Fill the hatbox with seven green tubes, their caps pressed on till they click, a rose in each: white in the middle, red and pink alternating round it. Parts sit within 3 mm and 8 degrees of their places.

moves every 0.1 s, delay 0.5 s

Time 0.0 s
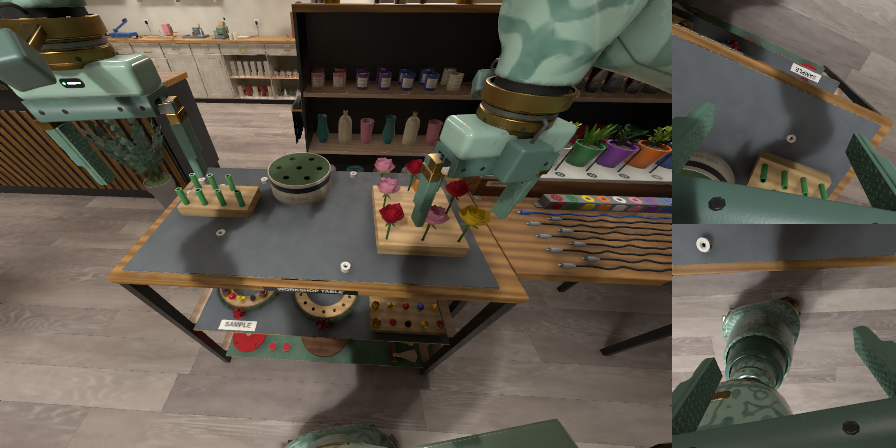C545 R541554306500600500599500513110e609519293 L438542315500600500401500487110e386504266 E492545

hold
B501501497
B503502489
R500500500 L500500500 B506504478
B509506467
B512507457
B514509448
B516510440
B518511434
B520512428
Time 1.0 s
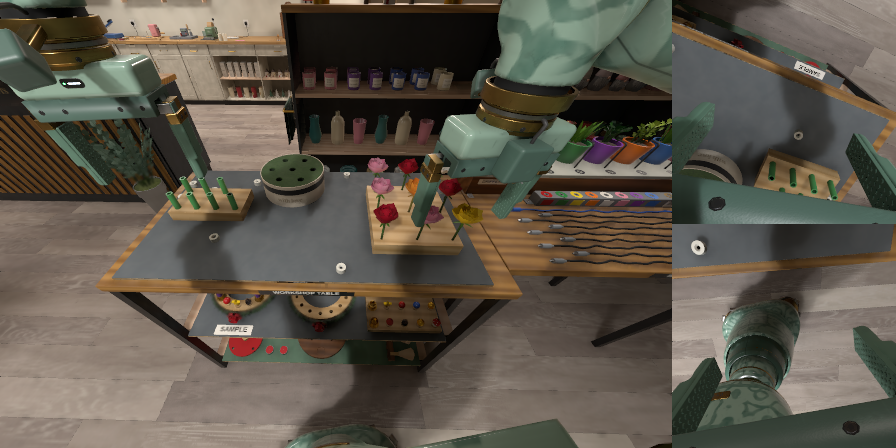C545 R541554306500600500599500513110e609519294 L438542315500600500401500487110e386504264 E492545

B521513424
B522513421
B522513420
B522513421
B521512424
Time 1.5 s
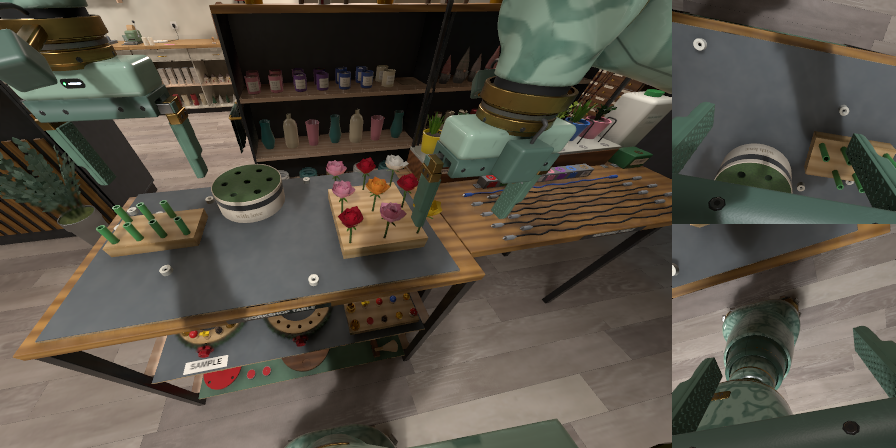C545 R541554306500600500599500513110e608519295 L438542315500600500401500487110e386504262 E492545

R500499499 L500499499 B520512427
B519511433
B517510440
B514509448
B511508457
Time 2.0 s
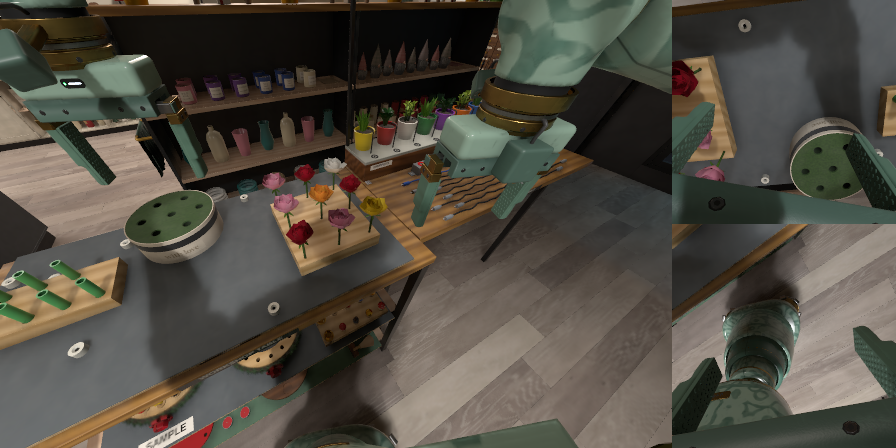C545 R541554306500600500599500513110e608519295 L438542315500600500401500487110e386504262 E492545

B509506467
B506504477
B503502488
hold
hold
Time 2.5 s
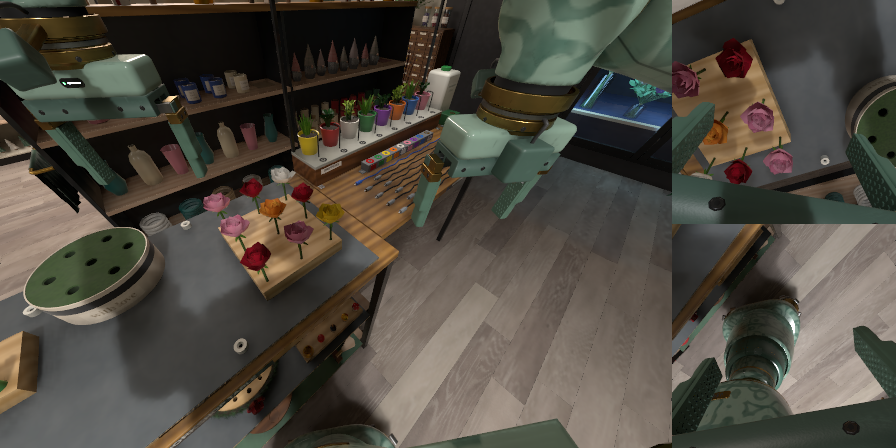C545 R541554306500600500599500513110e609519294 L438542315500600500401500487110e386503263 E492545

hold
hold
hold
E508500
E529499
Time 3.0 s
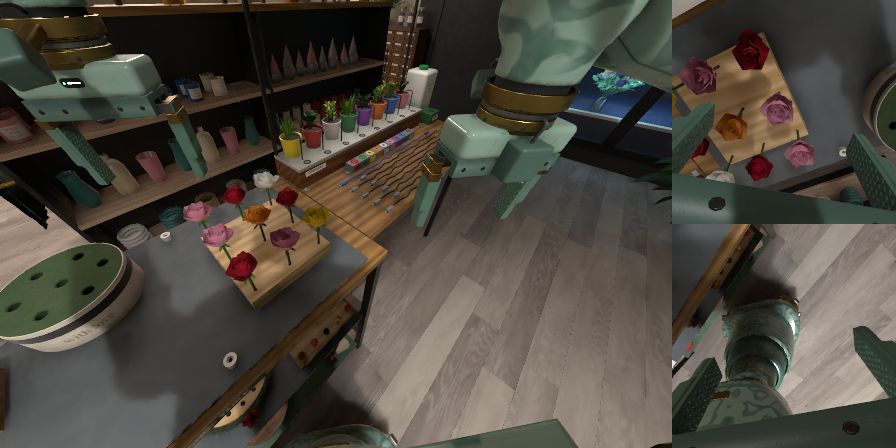C545 R541554306500600500599500513110e609519293 L438542315500600500401500487110e386503266 E492545

E559498
E591497
E620496
E641495
E653494
E655494
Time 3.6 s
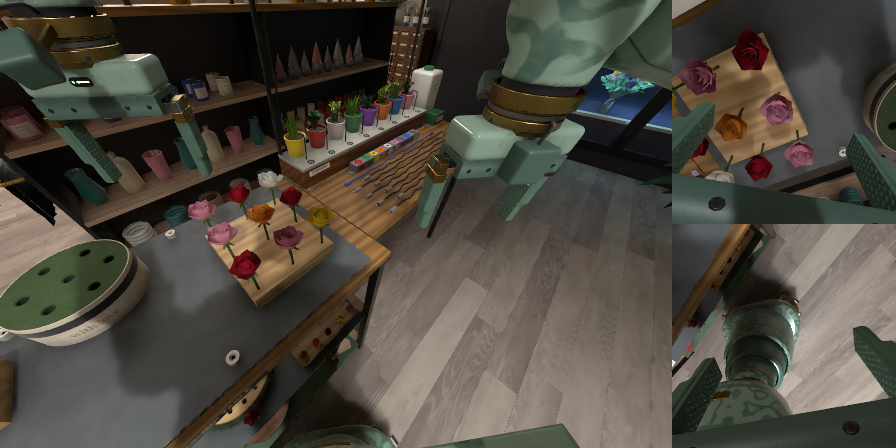C545 R542554305500600500599500511110e610519291 L439542316500600500401500489110e387504268 E493545

E646495
E627496
E599496
E565497
hold
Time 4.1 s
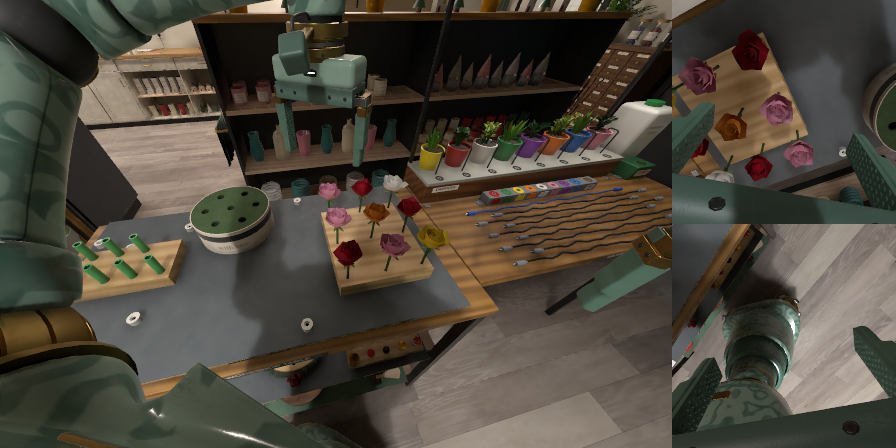C544 R579554263500600500586500450110e625520211 L503543334500600500414500550110e432504327 E530544

hold
hold
hold
hold
hold
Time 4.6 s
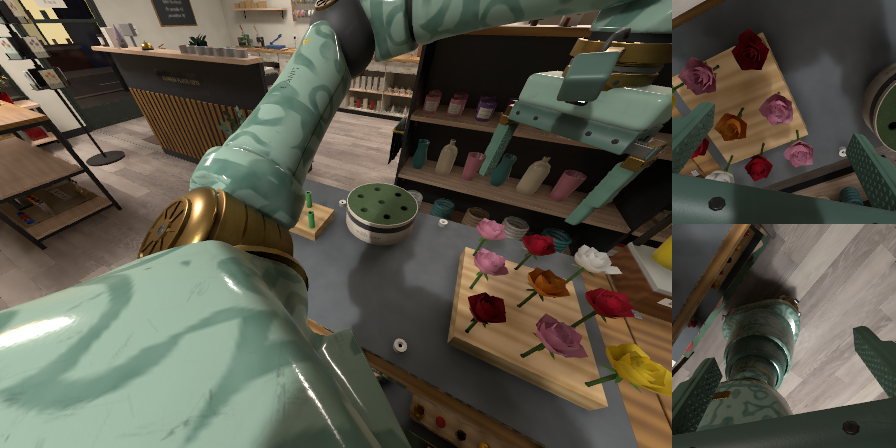C542 R583555208500600500539500408110e589520139 L565543310500600500461500592110e504504347 E567543

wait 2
L501500500499499499500
L503502500498497498500
L505504500497496497500
L507505500496494495500
L510505501494492493500
L513506502492491492500
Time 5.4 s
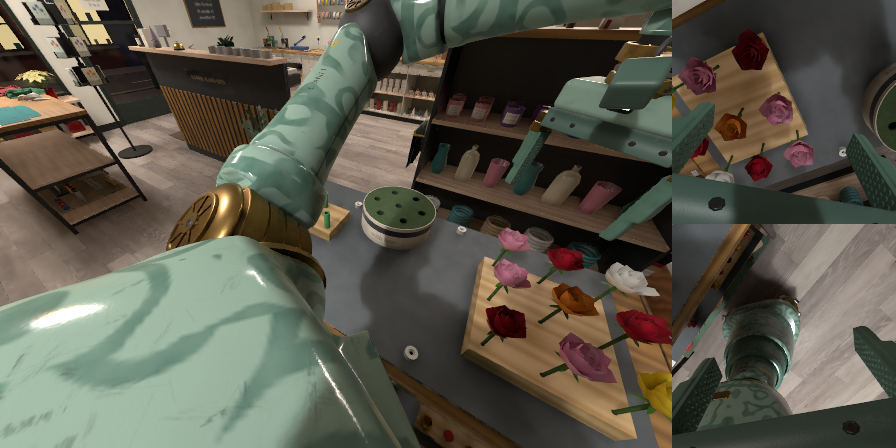C542 R582555204500600500534500406110e584520134 L569543306500600500466500594110e510505347 E570543

L515507503491489491500
L518507504491488489500e490515511
L521505506490487487500e489516511
L524503509489485485500e486517512
L526501513488484483500
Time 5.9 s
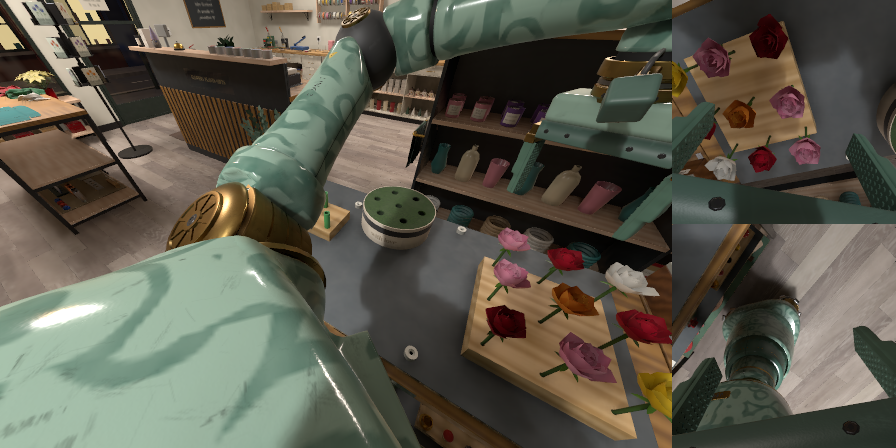C542 R582555204500600500534500406110e584520134 L573546307510599492456511589110e509508349 E570543

L527498517487485480500
L528494521487485478500
L527489526488484476500
L524484530489485475500
L519479534490486473500
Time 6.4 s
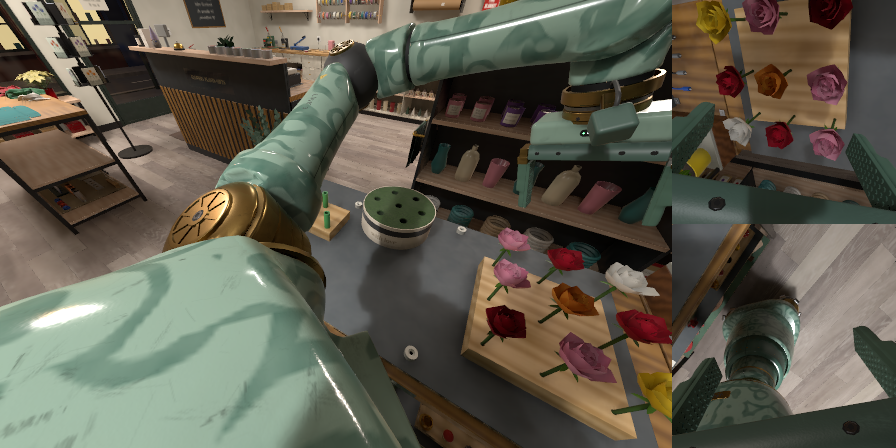C542 R582555204500600500534500406110e584520134 L585549310535591479442539572110e505517355 E570543

L513474538492487471500
L506469539494489469500
L497465537496492468500
L488463534499494469500
L479462528503497469500
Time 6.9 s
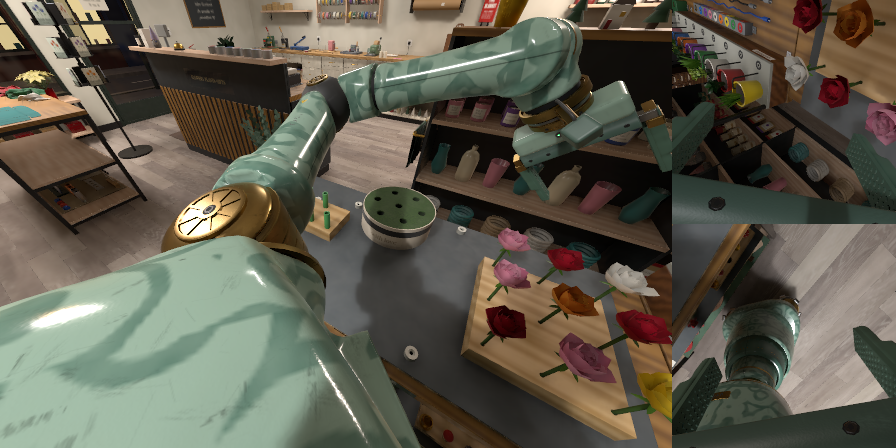C542 R582555204500600500534500406110e584520134 L598545321571566476448572546110e494528361 E570543

L470463522508500470500
L462469518514502473500
L458481516521502478500
L458496514527501485500
L460509513533500492500
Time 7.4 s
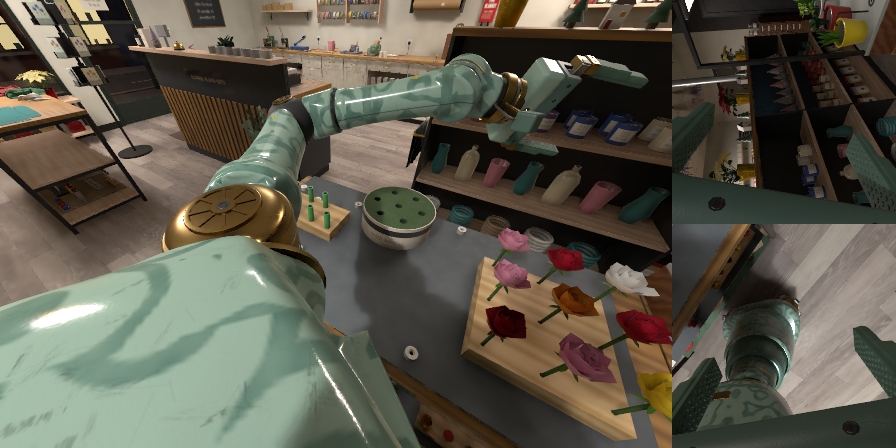C542 R582555204500600500534500406110e584520134 L599526343599511486494595531110e477537363 E570543

L462520509536501498500e464485486
L463528505537503503500e467478485
L463534501537505508500e471475484
L463540499536508513500
L461543500534509517500
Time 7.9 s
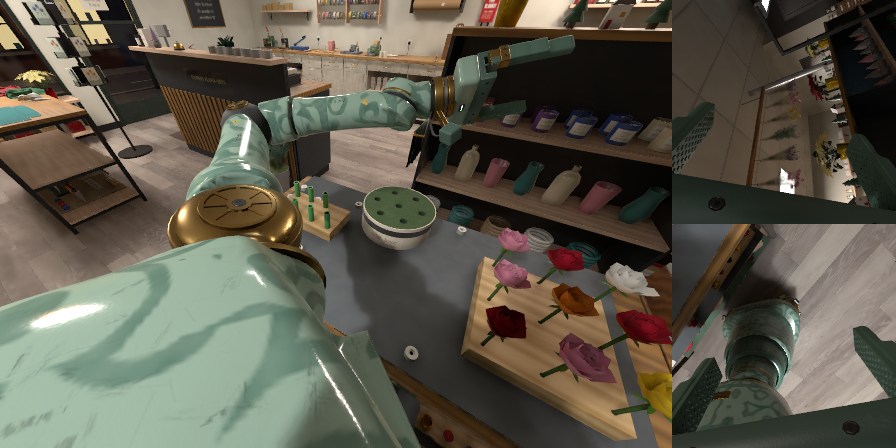C542 R582555204500600500534500406110e584520134 L578517352595478480530573561110e456539361 E570543

L459546502532510520500
L457546505530511523500e489469483
L454544509528511525500e493469483
L451539512525510527500e496469483
L449534514523510528500e500468484
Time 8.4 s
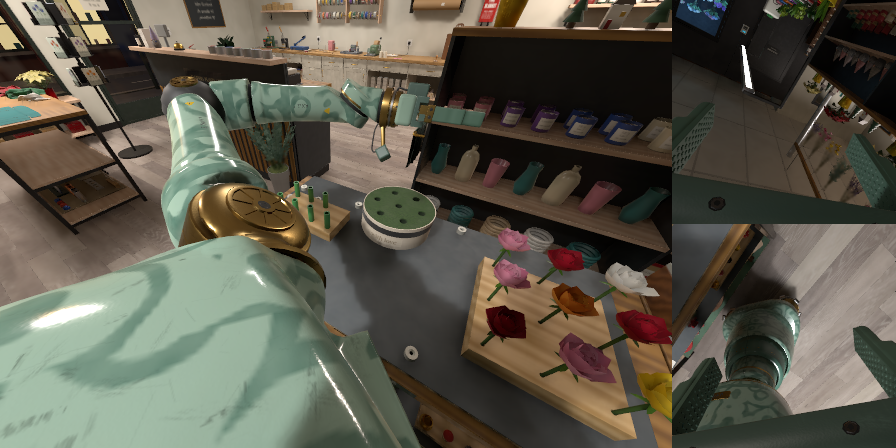C542 R582555204500600500534500406110e584520134 L560532353594502466532528590110e439528353 E570543

L449527516520509527500e503470485
L450521517518508527500e505472486
L452514518516506526500e507474486
L456508518515505524500e508476487
L459503517513504522500e509479489
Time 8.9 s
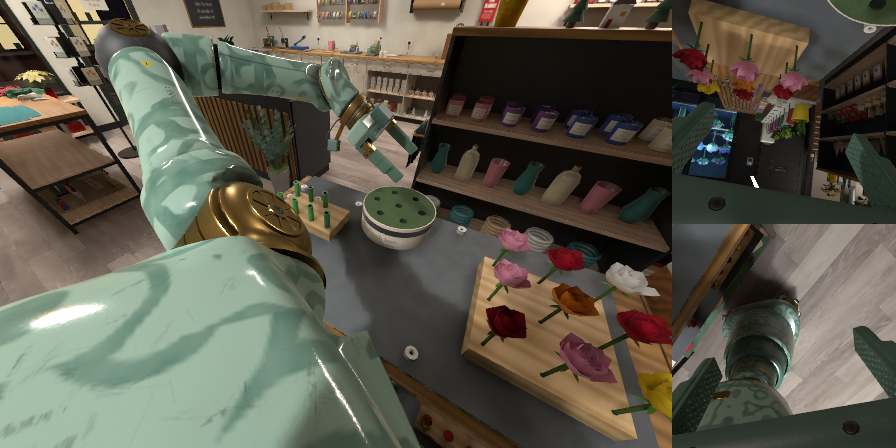C542 R582555204500600500534500406110e584520134 L534557358571563467547493588110e432511343 E570543

L464499515511504520500e509481491
L470497514509503517500e509484492
L475495512508502514500e508487493
L480495509506501512500e506490495
L486495506504501509500e505493497
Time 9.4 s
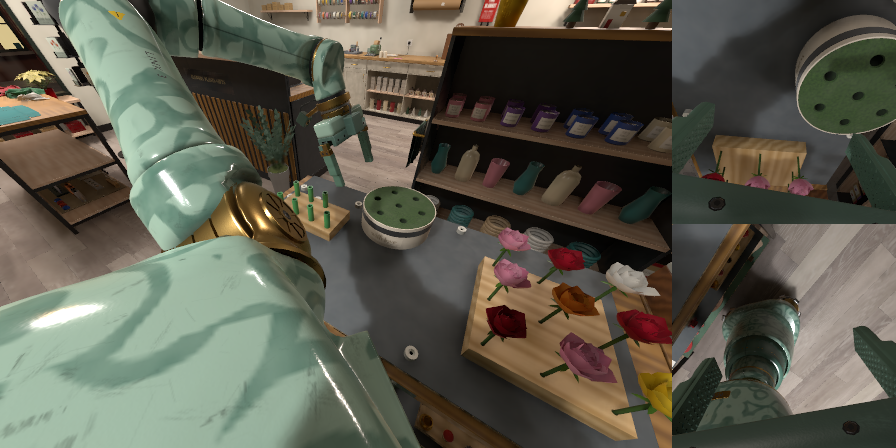C542 R582555204500600500534500406110e584520134 L511566366534592483561492579110e434497335 E570543

L491497504503501505500
hold
hold
L500500500500500500460
L500503500500500500460
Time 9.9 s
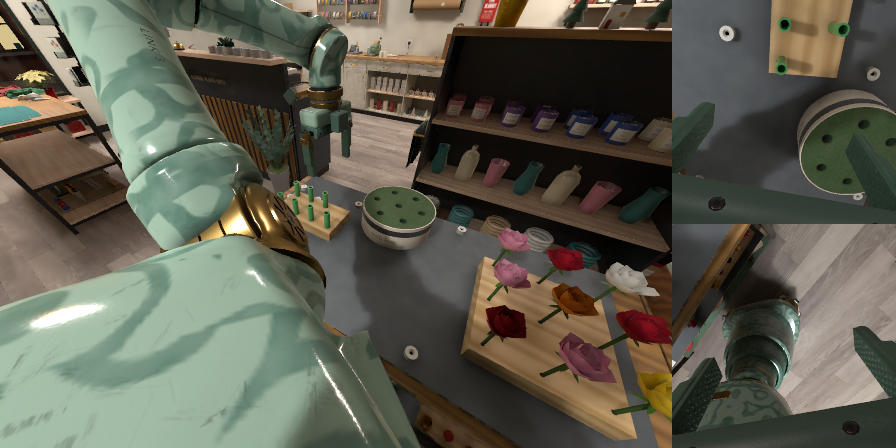C542 R582555204500600500534500406110e584520134 L495565373503600498566499575110e438489331 E570543

L500508500500500500460e496508506
L499520499500500500469e493517512
L499531500e495518514
L499537500e500516514
L500537500e502514514
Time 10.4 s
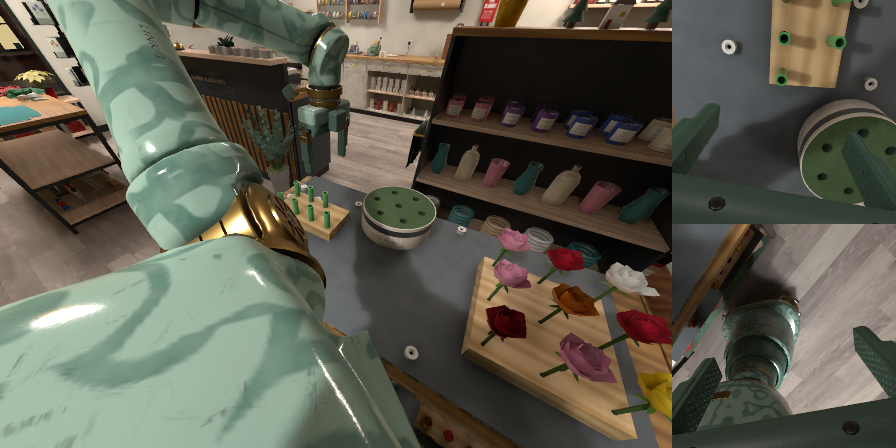C542 R582555204500600500534500406110e584520134 L494564374500600500566500575086e439488331 E570543

L500537499e503514514
L499536500e504514514
L499530500e504512511
L500521499e503509508
L500511499
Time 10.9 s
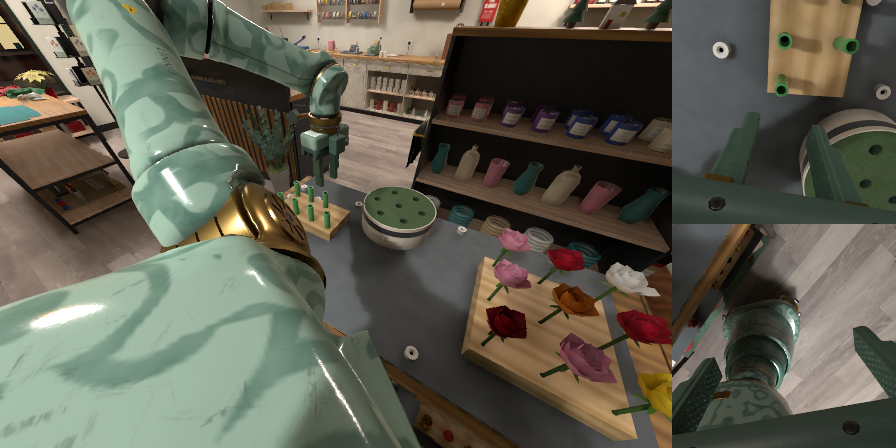C542 R582555204500600500534500406110e584520134 L493579374500600500566500575040e437495336 E570543

hold
hold
hold
hold
hold
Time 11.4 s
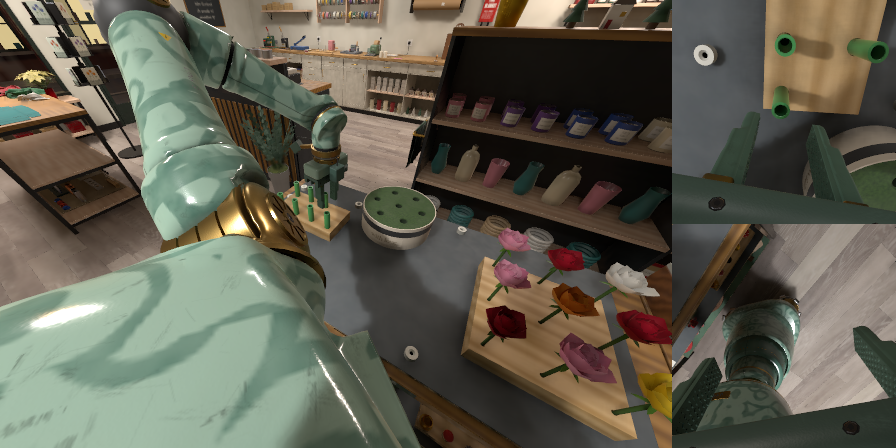C542 R582555204500600500534500406110e584520134 L494594374500600500566500575040e439502343 E570543

L499499500
hold
L500499500
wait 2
L499508500
L499516499
L499521499
L499522499
L499520499
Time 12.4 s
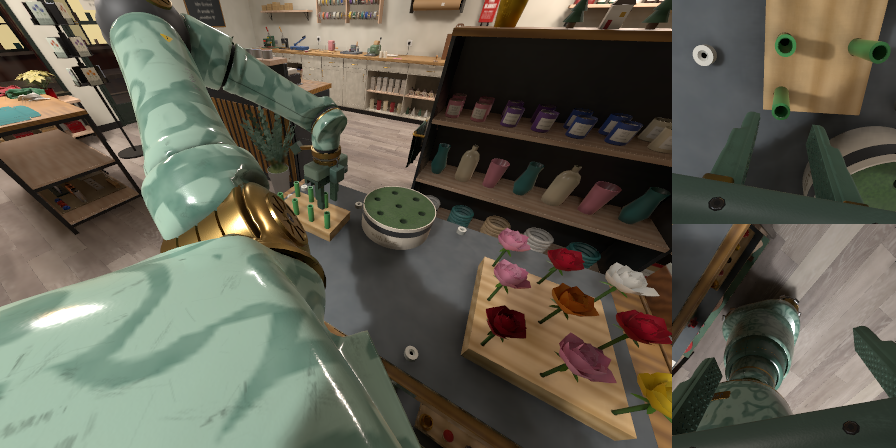C542 R582555204500600500534500406110e584520134 L494594374500600500566500575040e439502343 E570543

L499517499
L499509499
hold
hold
L500499500500500500472
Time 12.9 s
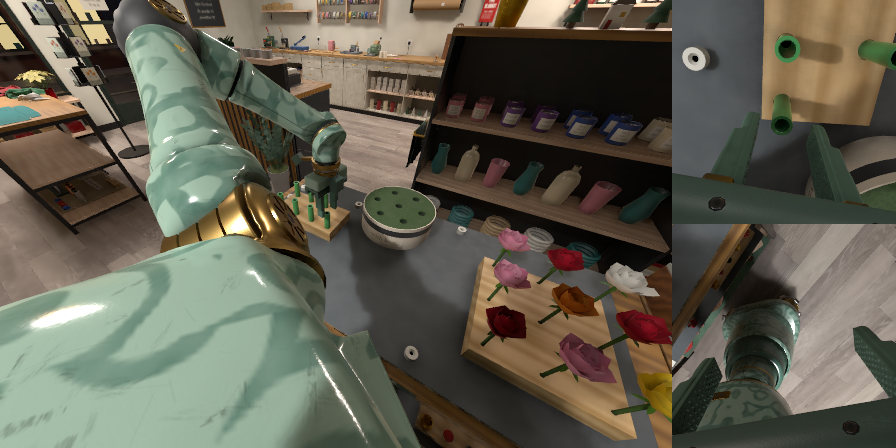C542 R582555204500600500534500406110e584520134 L493603374500600500566500575040e440506346 E570543

hold
L500500500
hold
L500498500
L500488500
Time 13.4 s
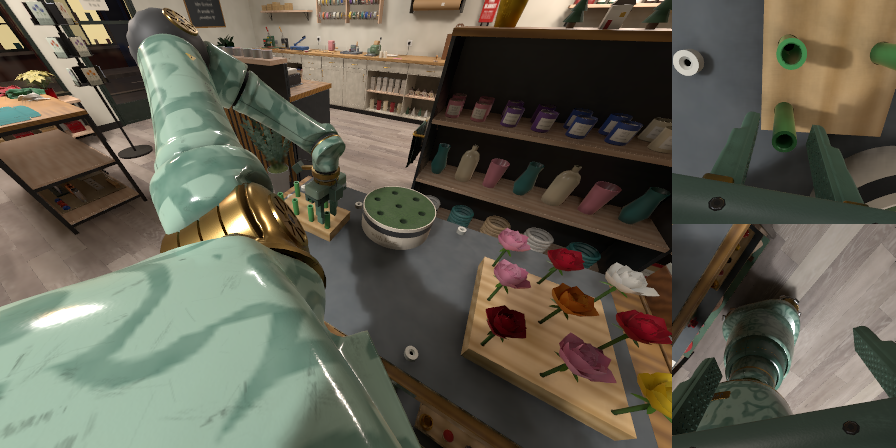C542 R582555204500600500534500406110e584520134 L493607373500600500566500575040e441508348 E570543

L500475500
L501462499
L505454499
L518457500
L532467502
L544482503
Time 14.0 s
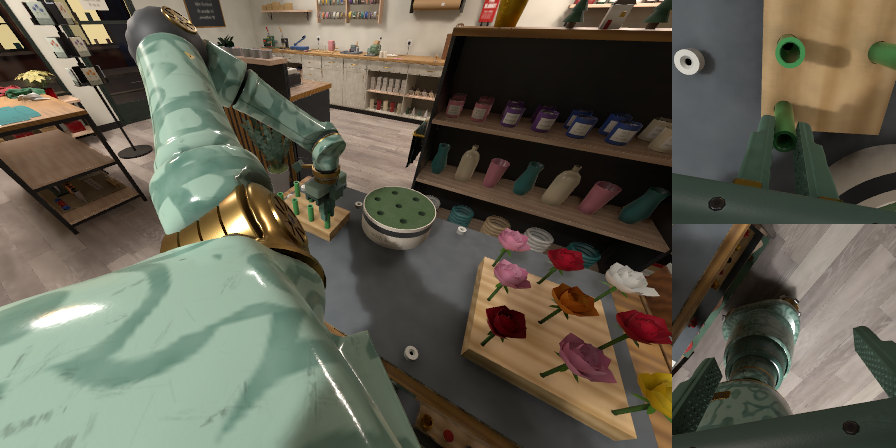C542 R582555204500600500534500406110e584520134 L493605373500600500566500575017e441507347 E570543

L551494502e529517525
L553500502
L553502502
L553502503
L553501503
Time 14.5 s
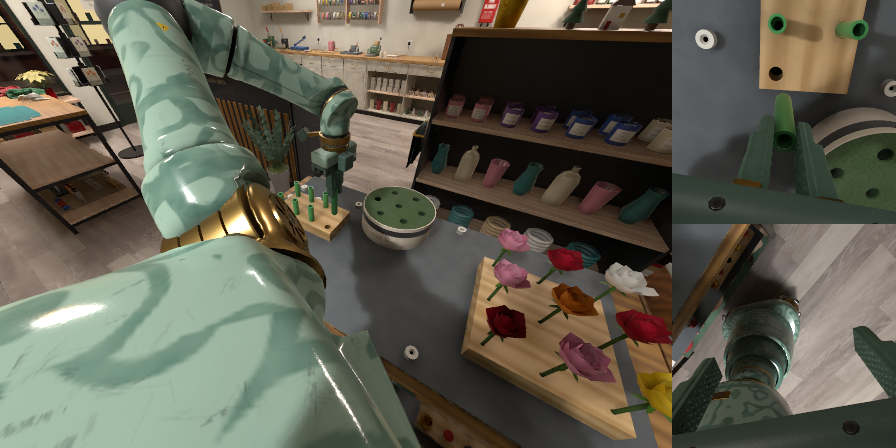C542 R582555204500600500534500406110e584520134 L501585374500600500566500575017e442500343 E570543

L553501502
L553502502
L553502502
L551501502
L541501501
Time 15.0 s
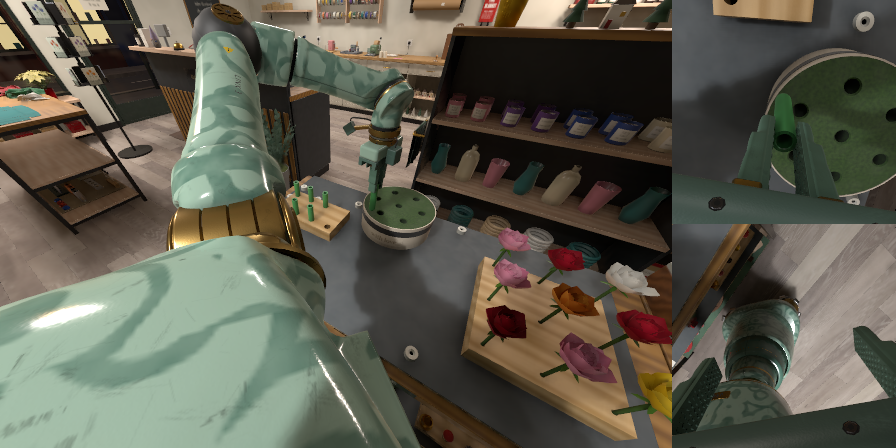C542 R582555204500600500534500406110e584520134 L528583375499600500566501575017e462508355 E570543

L528501501
L514500501
hold
L500500501
hold
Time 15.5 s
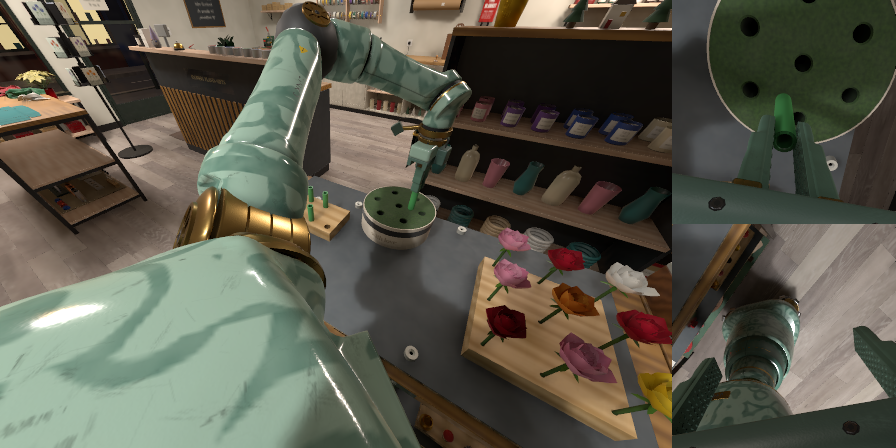C542 R582555204500600500534500406110e584520134 L556583376499600499566501575017e490507355 E570543

L499501500
L497506499
L495512499501500500500
L495517500
L498521500
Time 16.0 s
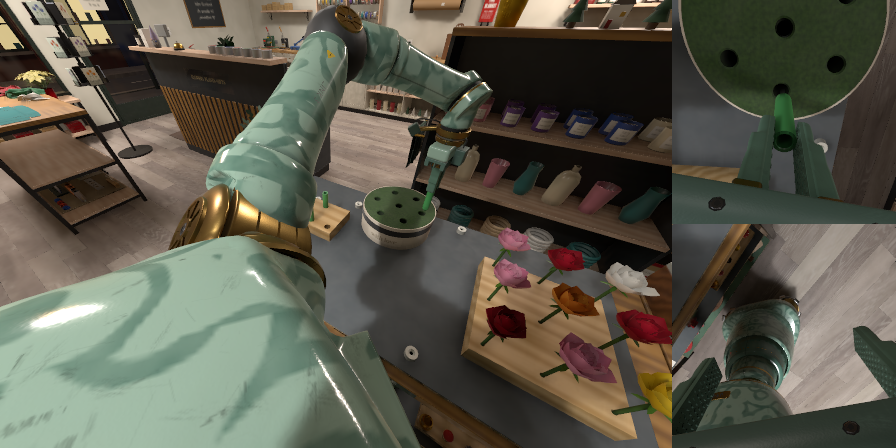C542 R582555204500600500534500406110e584520134 L563584376500600500566500575017e498507353 E570543

L500526499
L500529499
L499524500
L499516500
L500507500
